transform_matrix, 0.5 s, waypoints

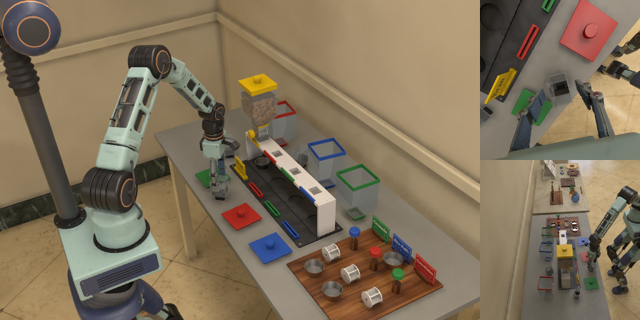R 436 319 834, -1 1 -100, -65 -76 0, 72. Base. Camera -78 -1103 1945, 32 76 -57, 90 -44 -8
matrix: 0.761 -0.649 -0.009 0.436 -0.649 -0.761 0.007 0.319 -0.011 0.001 -1.000 0.834; gripper: 0.072
base: 0.000 0.000 0.000

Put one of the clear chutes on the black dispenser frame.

matrix: 0.761 -0.649 -0.009 0.436 -0.649 -0.761 0.007 0.319 -0.011 0.000 -1.000 0.834; gripper: 0.040
